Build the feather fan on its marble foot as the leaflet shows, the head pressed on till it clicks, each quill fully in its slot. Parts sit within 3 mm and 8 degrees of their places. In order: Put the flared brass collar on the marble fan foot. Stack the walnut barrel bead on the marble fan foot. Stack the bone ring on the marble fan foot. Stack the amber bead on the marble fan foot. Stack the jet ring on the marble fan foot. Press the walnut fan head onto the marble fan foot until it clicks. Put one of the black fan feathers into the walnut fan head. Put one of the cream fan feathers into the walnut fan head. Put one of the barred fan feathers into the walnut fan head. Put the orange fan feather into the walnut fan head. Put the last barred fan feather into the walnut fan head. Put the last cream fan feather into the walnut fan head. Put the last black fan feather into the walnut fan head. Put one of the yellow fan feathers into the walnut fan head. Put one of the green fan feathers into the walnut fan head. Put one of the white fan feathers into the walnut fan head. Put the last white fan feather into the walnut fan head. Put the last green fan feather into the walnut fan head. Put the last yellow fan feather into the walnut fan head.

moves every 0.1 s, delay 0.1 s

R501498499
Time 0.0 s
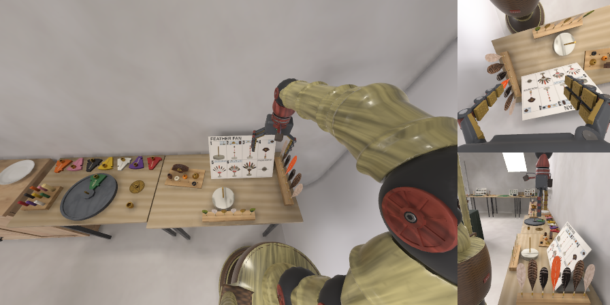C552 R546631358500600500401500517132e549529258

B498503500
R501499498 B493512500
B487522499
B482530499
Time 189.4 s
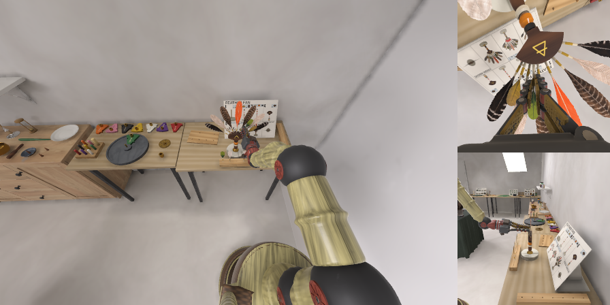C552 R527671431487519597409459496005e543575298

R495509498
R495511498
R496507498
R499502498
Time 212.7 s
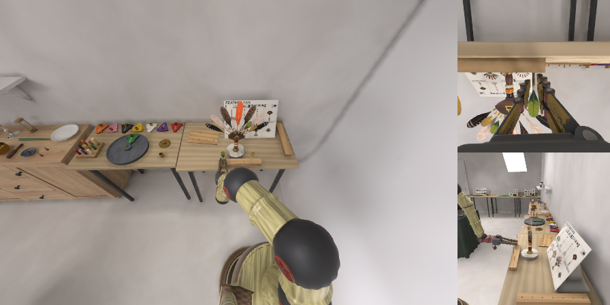C552 R491718403498518598400505497016e511608303

R501498500
hold
R501497499500500500484
hold
hold
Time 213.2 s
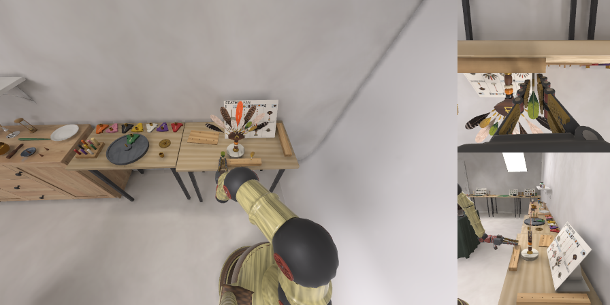C552 R491718404498518598400505497016e511607303

hold
hold
hold
hold
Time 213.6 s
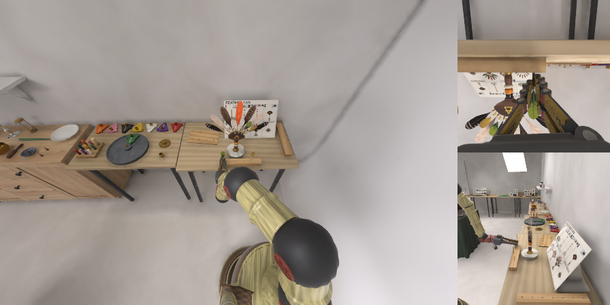C552 R491718404498518598400505497006e511607303

hold
hold
hold
R501492499e503498497
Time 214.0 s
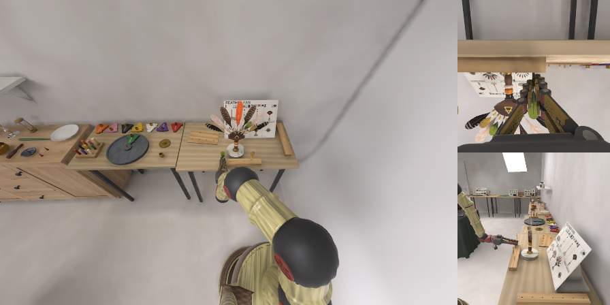C552 R491718404498518598400505497005e511607303

R501484499e504492493
R501477499
R501474500
R502471504500500497500
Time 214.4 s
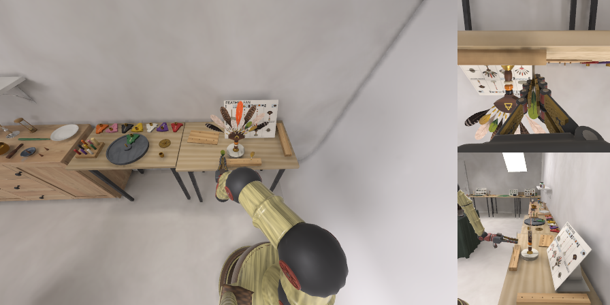C552 R491712404498518598400505497005e513601300

R503464510501500493500
R504458515501500490500
R505453518501499489500
R506452520501499488500
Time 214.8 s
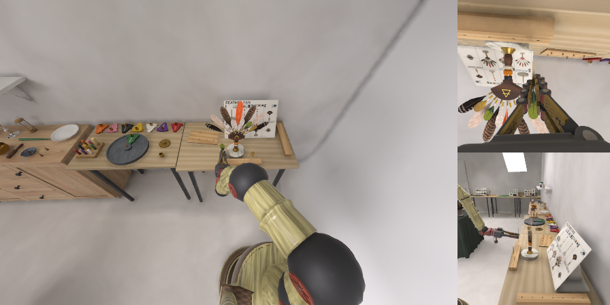C552 R492697409499517598401516496005e517590298

R506452522501500488500
R507453524501500488500
R507455524501500488500
R508459524501500488500
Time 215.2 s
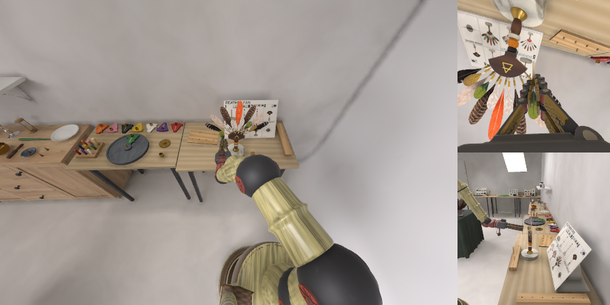C552 R494678419501516599406533496005e521579296

R510464523501500489500
R510476519500500490500
R510487513500500493500
R509498507501500496500
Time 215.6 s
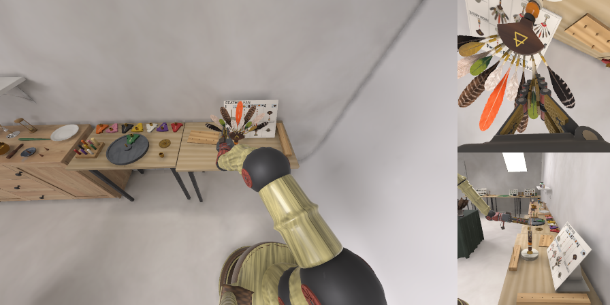C552 R498666428503516599412547496005e524575297

R507503502
R504504499
R502500498500500500500
hold
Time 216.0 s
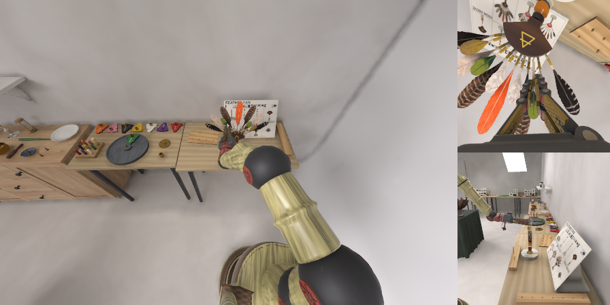C552 R500667429504515599413549496005e524576298

hold
hold
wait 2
R503500499
R504502499499499501500
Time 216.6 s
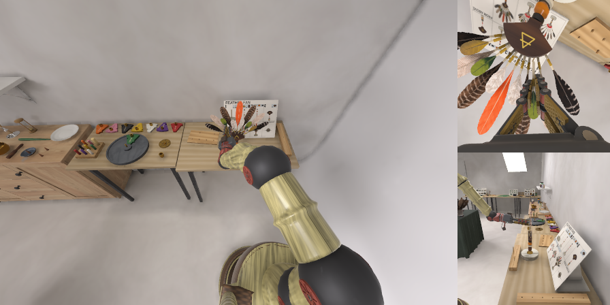C552 R500667429504515599413549496005e524576298

R505504499
R504503499
R503504498
R503503498
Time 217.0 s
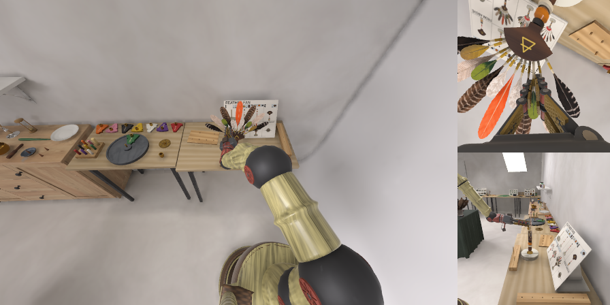C552 R501670430503516599413549494005e525577299

R503502498
R502499499
hold
hold
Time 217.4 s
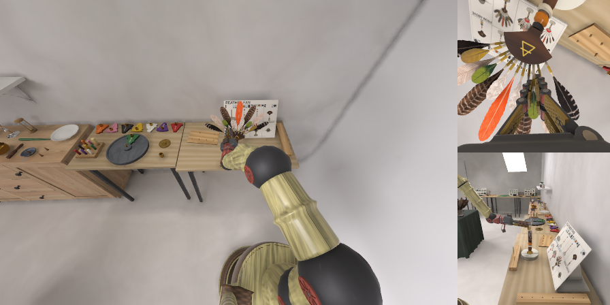C552 R502671430503516599413549494005e525578300

R503504499500501500500
R506509499
R507510499
R506506499
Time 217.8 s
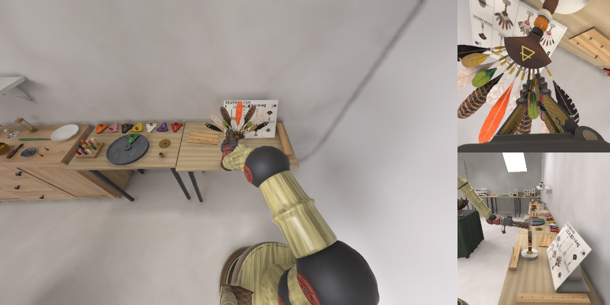C552 R504674430503516599413549495005e525580301

R504503498
R502500498500500500510
R501498498500500500505
hold
hold
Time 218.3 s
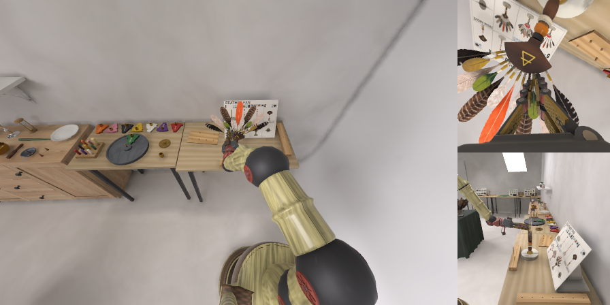C552 R504676430503516599413549495005e525580301

hold
hold
hold
hold
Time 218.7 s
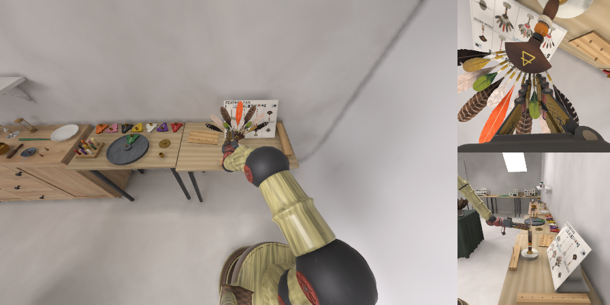C552 R504676429503516599413549495011e525580301

R501498492500500500505
R503499485
R507504480500501502500
R511510479500501505500
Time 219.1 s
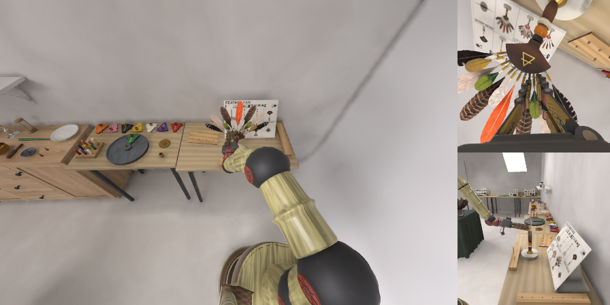C552 R505676426503516599413549495013e526579299

R517521475500500508500
R524528472501500510500
R528533470500501511500
R528534470500501511500
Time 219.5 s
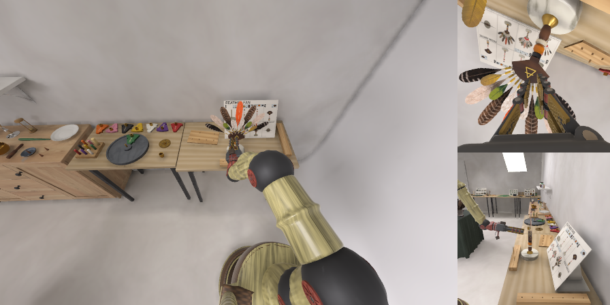C552 R513686415502517599407538496016e529583299

R528534471500500511500
R529536471500500511500
R531536474500501511500
R532536478500501511500
